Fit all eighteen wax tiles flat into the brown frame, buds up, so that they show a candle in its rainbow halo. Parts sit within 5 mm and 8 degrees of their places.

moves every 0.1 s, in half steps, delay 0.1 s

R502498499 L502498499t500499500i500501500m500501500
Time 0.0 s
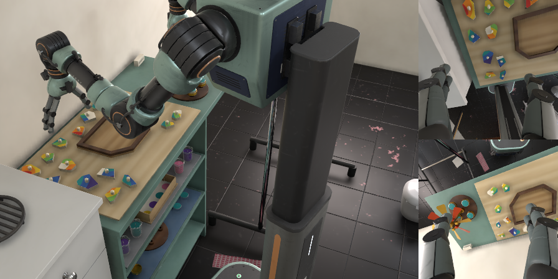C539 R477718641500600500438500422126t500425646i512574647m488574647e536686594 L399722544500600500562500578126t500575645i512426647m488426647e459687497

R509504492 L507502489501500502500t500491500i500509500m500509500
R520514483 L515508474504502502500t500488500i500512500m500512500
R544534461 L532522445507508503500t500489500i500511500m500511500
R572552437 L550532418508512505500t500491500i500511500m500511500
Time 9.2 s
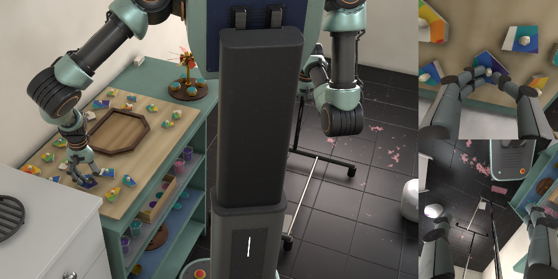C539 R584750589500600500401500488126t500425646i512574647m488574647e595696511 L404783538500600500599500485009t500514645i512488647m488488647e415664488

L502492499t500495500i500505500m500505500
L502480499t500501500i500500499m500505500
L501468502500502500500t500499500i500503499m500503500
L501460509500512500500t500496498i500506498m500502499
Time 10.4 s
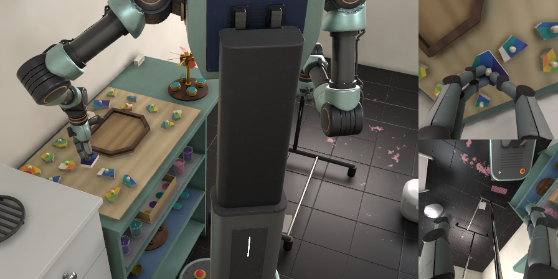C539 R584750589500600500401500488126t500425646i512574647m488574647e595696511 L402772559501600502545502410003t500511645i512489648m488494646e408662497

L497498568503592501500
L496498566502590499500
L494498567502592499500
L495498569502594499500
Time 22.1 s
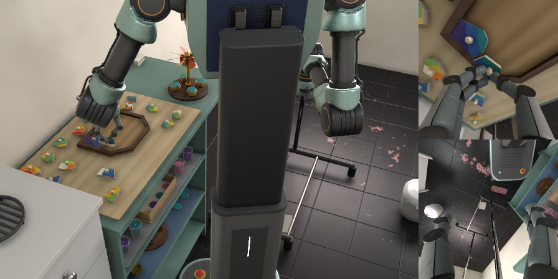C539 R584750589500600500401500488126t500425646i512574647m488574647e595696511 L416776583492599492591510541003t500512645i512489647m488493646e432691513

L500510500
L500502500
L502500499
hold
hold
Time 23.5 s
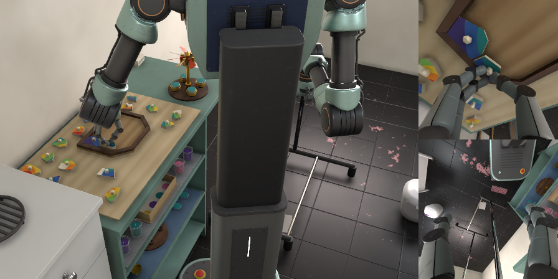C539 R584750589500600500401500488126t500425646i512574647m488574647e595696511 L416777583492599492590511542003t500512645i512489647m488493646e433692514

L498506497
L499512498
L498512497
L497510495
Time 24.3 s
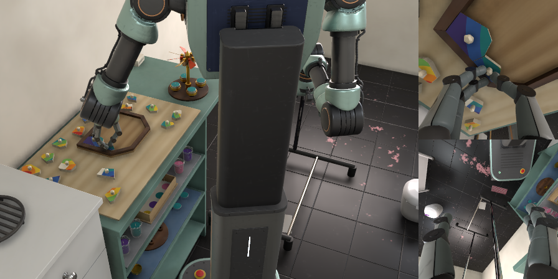C539 R584750589500600500401500488126t500425646i512574647m488574647e595696511 L415781582492599492589510545003t500512645i512489647m488493646e434693515

hold
Lt500499500i500503499
L502500499t500499500i500501500
Lt500502500i500498500m500498500
Lt500503500i500497500m500497500
Lt500505500i500496500m500495500
L501494497t500507500i500494499m500492500
L501480497t500508500i500496499m500492500
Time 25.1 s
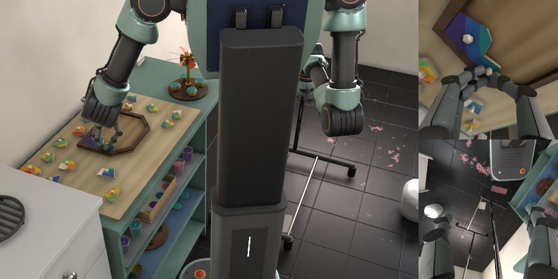C539 R584750589500600500401500488126t500425646i512574647m488574647e595696511 L415781582492599492589510545009t500514645i512485648m488490646e434693514

L501466494t500504501m500494501
L505462481499492498500t500501501
L508466455500482496500t500499500
L514480412500466493500m500499500
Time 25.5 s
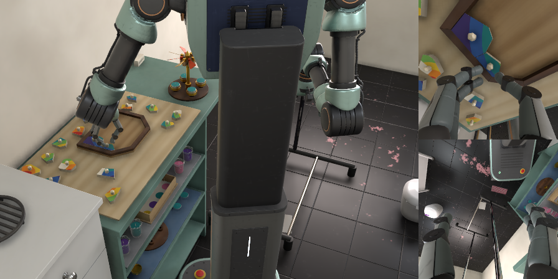C539 R584750589500600500401500488126t500425646i512574647m488574647e595696511 L415775579493599491587510548020t500520646i512482647m488483646e429688509

L520492380502454492500
L522502376502452492500
L520508399500460493500
L512514436500474496500
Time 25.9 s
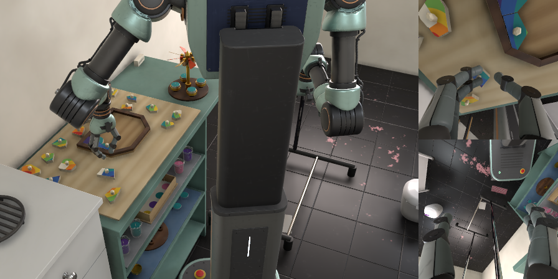C539 R584750589500600500401500488126t500425646i512574647m488574647e595696511 L419774557501600492570505571019t500519645i512482647m488483646e420674493

L506518468501486497500
L504516491
L502510496
L501504502
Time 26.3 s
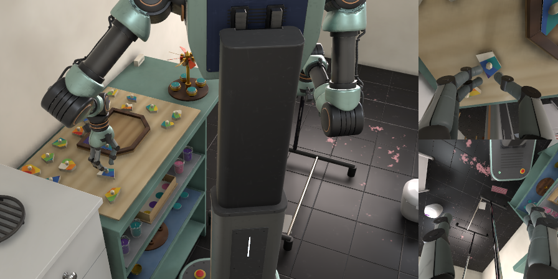C539 R584750589500600500401500488126t500425646i512574647m488574647e595696511 L420777551504600492563504578019t500519645i512482647m488483646e421673491

hold
hold
hold
L502510499
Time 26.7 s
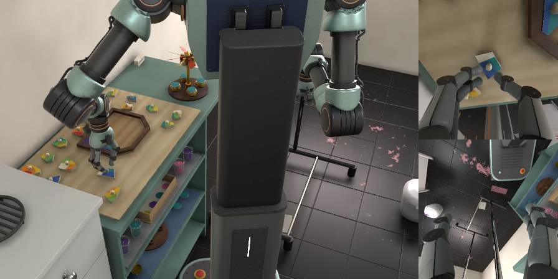C539 R584750589500600500401500488126t500425646i512574647m488574647e595696511 L420778551504600492563504578019t500519645i512482647m488483646e421674491

L502522499
L501524502
L501516502
hold
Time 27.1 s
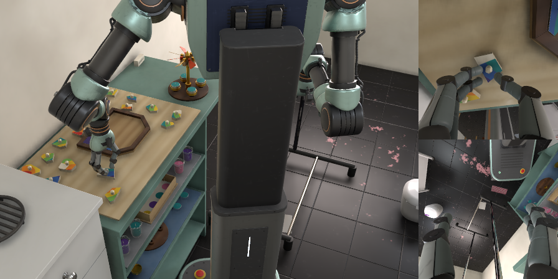C539 R584750589500600500401500488126t500425646i512574647m488574647e595696511 L420782551504600492563504578019t500519645i512482647m488483646e425677491

hold
hold
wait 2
L500500500
hold
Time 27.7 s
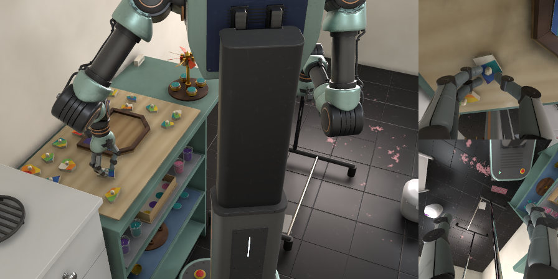C539 R584750589500600500401500488126t500425646i512574647m488574647e595696511 L420782551504600492563504578019t500519645i512482647m488483646e425677491

hold
L501498502
hold
Lt500497500i500504500m500504500
Lt500496500i500505500
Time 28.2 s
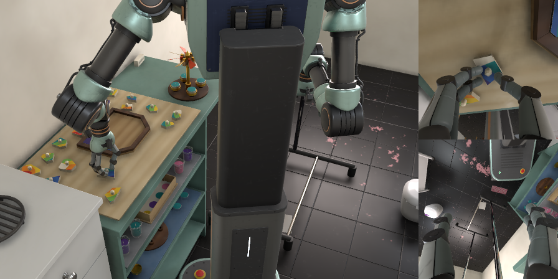C539 R584750589500600500401500488126t500425646i512574647m488574647e595696511 L420783551504600492563504578018t500519645i512483647m488483646e425678492

L502500499t500496500m500504500
Lt500496500i500505500m500505500
Lt500496500i500505500
Lt500496500i500505500m500505500
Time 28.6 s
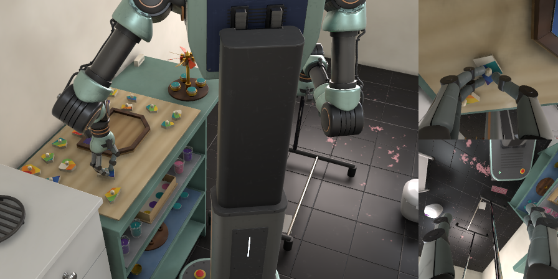C539 R584750589500600500401500488126t500425646i512574647m488574647e595696511 L420783551504600492563504578008t500514645i512488647m488488646e425678492

L502494499t500501500i500501500m500505500
L502482499t500501500m500505500
L501468502498502501500m500505500
L496460512499512503500t500496499i500503499m500501499
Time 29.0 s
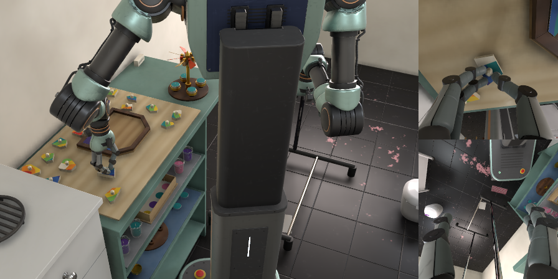C539 R584750589500600500401500488126t500425646i512574647m488574647e595696511 L420780551503600492563504577006t500514646i512489647m488494647e423675491

L492456529501526502500i500504499
L481462556501552502500m500499499
L470470584499576503500t500497499i500505498
L465482599499590503500
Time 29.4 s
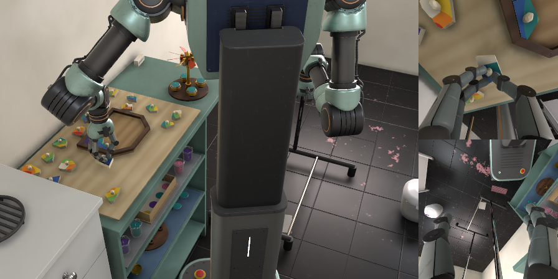C539 R584750589500600500401500488126t500425646i512574647m488574647e595696511 L416772561499600492585505552004t500512645i512489647m488494646e420676497

L462492603500594504500
L463498600500594504500
L464498602502596503500
L465498599504596502500
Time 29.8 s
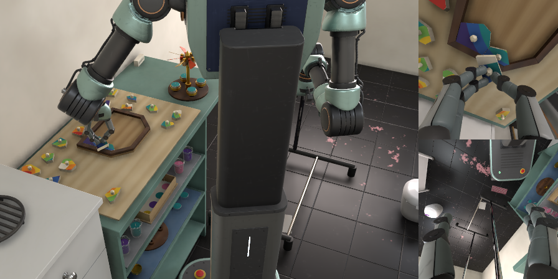C539 R584750589500600500401500488126t500425646i512574647m488574647e595696511 L408772582493600495599507490004t500512645i512490647m488494645e424686511

L464498597505596504500
L469504580504580502500
L474512565504564502500
L486520539501540502500
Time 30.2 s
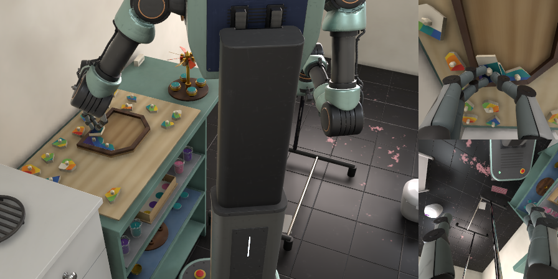C539 R584750589500600500401500488126t500425646i512574647m488574647e595696511 L401773600491600502578509438004t500512645i512490647m488494645e427690526

L495522519501520502500
L499518506501508502500
L500510500
hold
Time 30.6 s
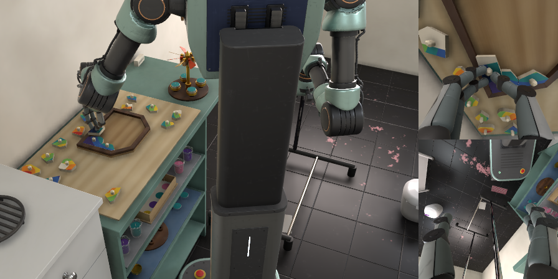C539 R584750589500600500401500488126t500425646i512574647m488574647e595696511 L400777603490599504571509431004t500512645i512490647m488494645e429692530

hold
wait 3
L502498496
hold
hold
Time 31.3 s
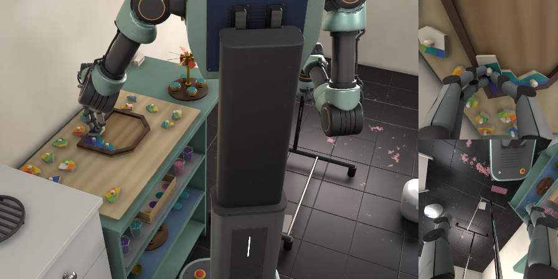C539 R584750589500600500401500488126t500425646i512574647m488574647e595696511 L400777603490599504572509431004t500512645i512490647m488494645e430692529

hold
L500498500500490500500
L501500502500480500500
L501508502502482499500
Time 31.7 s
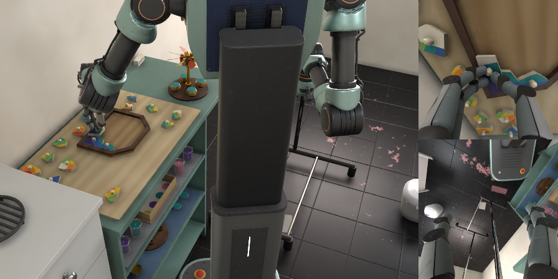C539 R584750589500600500401500488126t500425646i512574647m488574647e595696511 L400777603490599503576509436004t500512645i512490647m488494645e430692530

L502512499
L499512498
L498508497
L498506497
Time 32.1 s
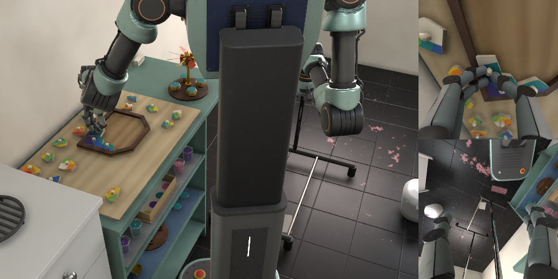C539 R584750589500600500401500488126t500425646i512574647m488574647e595696511 L400780603491599503578510438004t500512645i512490647m488494645e431692531

L501504497
hold
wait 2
L501500497t500499499i500502499
L501502497t500501500i500501500
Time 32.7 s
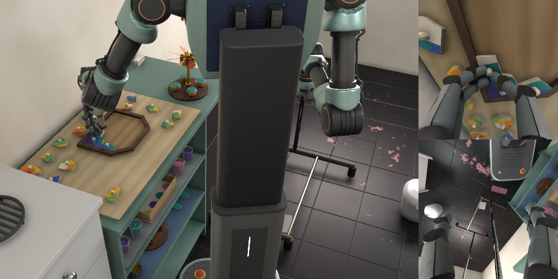C539 R584750589500600500401500488126t500425646i512574647m488574647e595696511 L400781603491599503578510438003t500512645i512489647m488494645e431692532

Lt500502500i500499500m500498500
Lt500503500i500497500m500497500
L502498499t500504500i500496500m500495500
L502494499t500507501i500494500m500492501
L502478499t500507501m500492501
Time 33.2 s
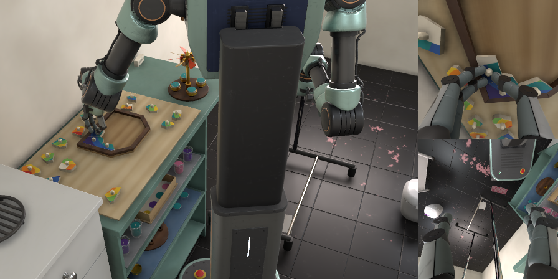C539 R584750589500600500401500488126t500425646i512574647m488574647e595696511 L400781603491599503578509438009t500515645i512486647m488490645e431692532

L498464497t500504501
L489460493499492498500t500501500
L473468486499478498500t500499500m500498500
L444480473500458496500
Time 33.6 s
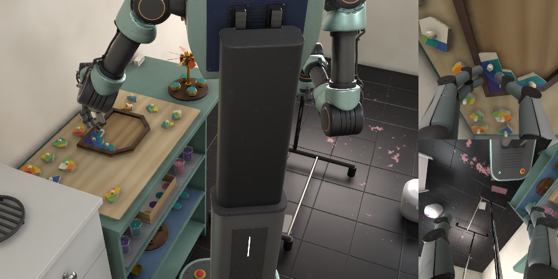C539 R584750589500600500401500488126t500425646i512574647m488574647e595696511 L398775602491600503580509441020t500520646i512482647m488484646e427690529

L419492463499440491500
L403496456501430490500
L405498455501430490500
L415502461500438493500
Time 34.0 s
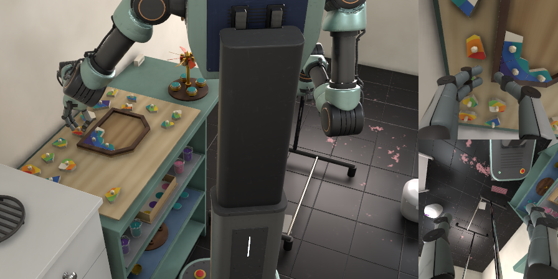C539 R584750589500600500401500488126t500425646i512574647m488574647e595696511 L381774594496600500598504480019t500519645i512482647m488483646e417683531

L437508470501454494500
L462514481502472499500
L481516488500486500500
L495514496500494500500
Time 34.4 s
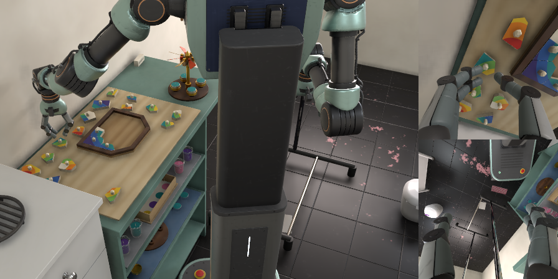C539 R584750589500600500401500488126t500425646i512574647m488574647e595696511 L370776589500600500600500509019t500519645i512482647m488483646e416681536

L501508497
hold
hold
hold
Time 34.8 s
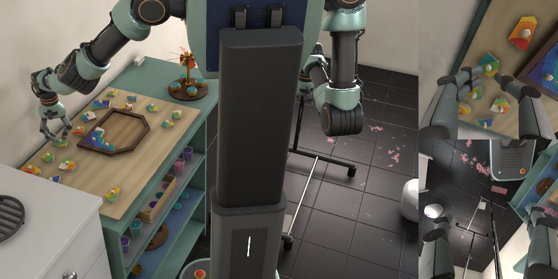C539 R584750589500600500401500488126t500425646i512574647m488574647e595696511 L369778589500600500599500511019t500519645i512482647m488483646e416681538

L503510498
L503522498
L503524498
L502514499
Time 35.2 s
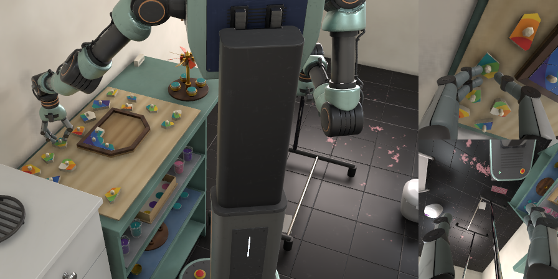C539 R584750589500600500401500488126t500425646i512574647m488574647e595696511 L369782589500600500599500510019t500519645i512482647m488483646e417681541

L503506501
hold
hold
hold
L501498497t500495500i500506499m500504500
